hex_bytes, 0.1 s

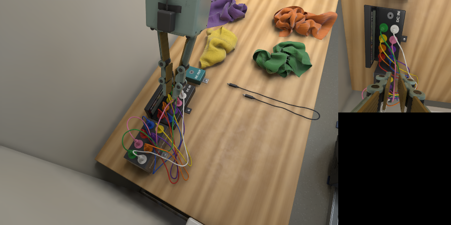R -53 423 313, -19 92 -36, 88 0 -47, 17. Base. Camera 615, -13 87 48, 99 14 0

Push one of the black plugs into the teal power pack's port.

800800800800800800E738076DD7FF
